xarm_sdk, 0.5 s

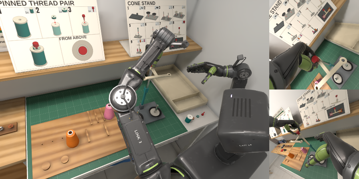R 358 -284 1183, 16 89 -42, 98 -18 0, 96, tips 15 -12 123, 21 106 124, 4 106 125, -13 107 122, -28 104 102. L 519 -117 1202, 1 0 -100, -85 53 -1, 13, tips 12 -27 124, 16 -65 125, 6 -44 69, -10 -42 62, -22 -41 56. Base. Camera 43 415 1681, 53 -48 -70, -56 -81 14
right.set_servo_cartesian([358.2, -284.5, 1182.6, 179.9, -65.3, 80.0])
right.set_gripper_position(850)
right.move_thumb(15.0, -12.0, 123.1)
right.move_index(21.1, 105.7, 124.2)
right.move_middle(4.0, 106.2, 125.3)
right.move_ring(-12.5, 106.7, 121.6)
right.move_little(-28.1, 104.4, 102.2)
left.set_servo_cartesian([519.0, -116.5, 1202.2, -179.4, 0.2, -122.2])
left.set_gripper_position(115)
left.move_thumb(12.5, -26.6, 123.6)
left.move_index(16.4, -65.2, 125.1)
left.move_middle(6.2, -44.1, 69.0)
left.move_ring(-9.9, -41.6, 62.2)
left.move_little(-21.6, -40.8, 55.8)
base.move(0.0, 0.0, 0.0)

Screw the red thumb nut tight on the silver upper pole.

right.move_thumb(14.9, -11.9, 123.1)
right.move_index(21.1, 105.6, 124.3)
right.move_middle(3.9, 106.2, 125.3)
right.move_ring(-12.6, 106.7, 121.6)
right.move_little(-28.2, 104.3, 102.2)
left.set_servo_cartesian([519.0, -116.5, 1202.1, -179.4, 0.2, -122.2])
left.set_gripper_position(0)
left.move_thumb(12.7, -41.9, 119.6)
left.move_index(18.4, -49.0, 120.0)
left.move_middle(6.2, -44.1, 69.1)
left.move_ring(-9.9, -41.6, 62.4)
left.move_little(-21.4, -40.8, 55.8)
base.move(-0.1, 0.2, 0.0)
